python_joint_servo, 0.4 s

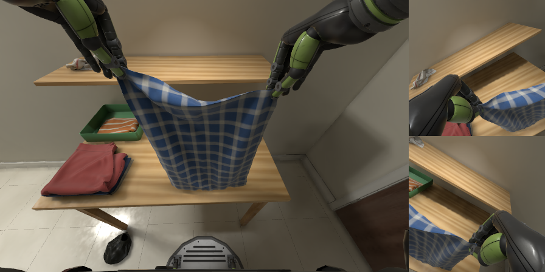R joints 121 48 -64 120 -82 102 -102, 357 -138 477, 4 18 -98, 100 1 4, 0, tips 16 34 124, 22 47 124, 4 45 125, -12 47 122, -28 49 109. L joints 134 50 -75 113 -75 97 -106, 355 148 515, 2 -22 -97, -100 0 -2, 0, tips 15 -42 124, 17 -51 126, 4 -45 125, -13 -47 122, -27 -49 110. Torso joints 395. Base. Head 0 46. Camera 103 0 605, 70 0 -72, 0 -100 0
right.servo_j([2.113, 0.836, -1.111, 2.097, -1.434, 1.781, -1.773])
right.gripper.move(0.000)
right.move_thumb(0.016, 0.034, 0.124)
right.move_index(0.022, 0.047, 0.124)
right.move_middle(0.004, 0.045, 0.125)
right.move_ring(-0.012, 0.047, 0.122)
right.move_little(-0.028, 0.049, 0.109)
left.servo_j([2.347, 0.880, -1.312, 1.980, -1.304, 1.689, -1.852])
left.gripper.move(0.000)
left.move_thumb(0.015, -0.042, 0.124)
left.move_index(0.017, -0.051, 0.126)
left.move_middle(0.004, -0.045, 0.125)
left.move_ring(-0.013, -0.047, 0.122)
left.move_little(-0.027, -0.049, 0.110)
torso.move(0.395)
base.move(0.000, 0.000, 0.000)
head.move(-0.001, 0.800)

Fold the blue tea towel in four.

right.servo_j([2.125, 0.839, -1.102, 2.111, -1.420, 1.788, -1.759])
right.move_thumb(0.017, 0.057, 0.114)
right.move_index(0.019, 0.034, 0.118)
right.move_middle(0.005, 0.040, 0.122)
right.move_ring(-0.012, 0.046, 0.121)
right.move_little(-0.028, 0.050, 0.109)
left.servo_j([2.360, 0.884, -1.304, 1.993, -1.293, 1.696, -1.841])
left.move_thumb(0.018, -0.065, 0.114)
left.move_index(0.019, -0.037, 0.120)
left.move_middle(0.005, -0.040, 0.122)
left.move_ring(-0.013, -0.048, 0.122)
left.move_little(-0.027, -0.050, 0.109)
base.move(-0.051, 0.000, 0.005)
